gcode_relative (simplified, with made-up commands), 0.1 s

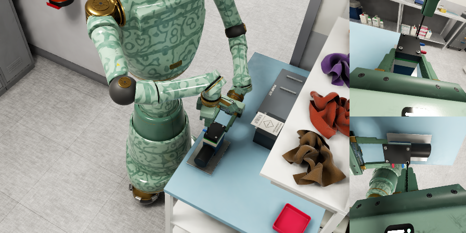R 436 -56 185, 0 1 -100, 65 -76 -1, 3. L 425 18 102, 42 -87 -26, -90 -43 0, 56. Base. Camera 1093 -662 1296, -52 36 -77, 56 83 1

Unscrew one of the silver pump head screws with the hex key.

T1 G91 G1 X-0.3 Y-0.3 Z0.5 A-0.2 B-0.5 C11.7 S0.0
T2 G91 G1 X0.0 Y0.0 Z0.0 A0.0 B0.0 C0.0 S45.7
